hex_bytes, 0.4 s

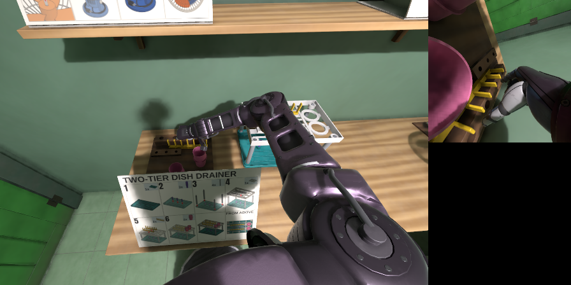R -137 586 492, -2 85 53, -100 0 -4, 56, tips 13 -8 104, 13 86 105, 5 37 63, -8 34 56, -18 32 50. Base. Camera 677, 0 78 62, 100 0 0

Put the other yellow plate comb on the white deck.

82C80084A8008008004D7800800800800800800800800800800800800800800800800800800
